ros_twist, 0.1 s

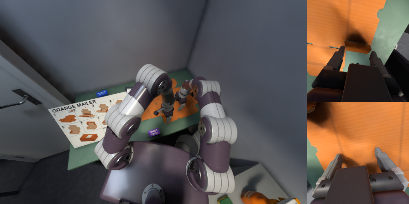R 527 -82 797, -9 15 -98, 86 51 0, 93. L 385 -4 824, 1 -1 -100, -85 -52 -1, 72. Base. Head 12 54. Camera 9 14 1517, 57 12 -81, 20 -98 0

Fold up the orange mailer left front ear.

right_twist: {linear: {x: 0.000, y: 0.000, z: 0.000}, angular: {x: 0.00, y: 0.00, z: 0.00}}
right_gripper: {position: 0.094}
left_twist: {linear: {x: -0.031, y: 0.045, z: 0.002}, angular: {x: 0.00, y: 0.00, z: 0.00}}
left_gripper: {position: 0.094}
cmd_vel: {linear: {x: 0.000, y: 0.000}, angular: {z: 0.00}}
head: {pan: 0.00, tilt: 0.00}
